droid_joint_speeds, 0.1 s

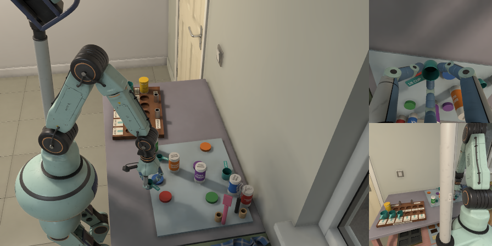R joints 20 15 134 3 25 -91, 316 -117 97, 0 -1 -100, 37 93 -1, 30, tips 0 -23 146, 20 12 146, -19 11 146. Torso joints 308. Base. Camera 223 -1117 1344, 17 72 -67, 98 -19 4

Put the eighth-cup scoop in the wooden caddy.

[-0.38, -0.10, 0.15, -0.08, -0.02, 1.16, 0.89, 0.000, 0.000, 0.000, 0.000, 0.000, 0.000, 0.000, 0.000, 0.000, 0.000, 0.000, 0.000, 0.00]
